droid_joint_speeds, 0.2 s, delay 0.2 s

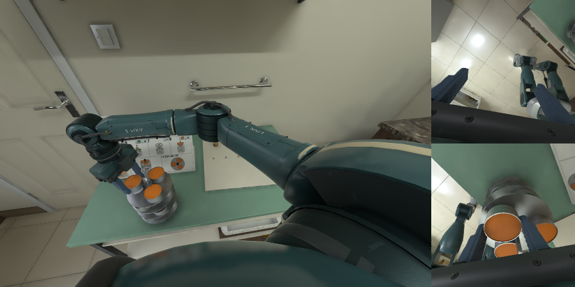R joints 82 2 -86 67 -94 99 26, 474 22 188, -14 -11 -98, 64 -77 -1, 54. L joints 22 135 0 107 138 -100 12, 277 401 502, 0 0 -100, 0 -100 0, 110. Torso joints 420. Base. Head -34 41. Camera 99 -47 596, 62 -42 -66, -56 -83 0

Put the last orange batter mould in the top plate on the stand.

[-0.03, 0.00, -0.02, -0.03, -0.02, -0.04, -0.02, 0.60, 0.00, 0.00, 0.00, 0.00, 0.00, 0.00, 0.00, 0.00, 0.000, 0.000, 0.000, 0.00, 0.00, 0.00]
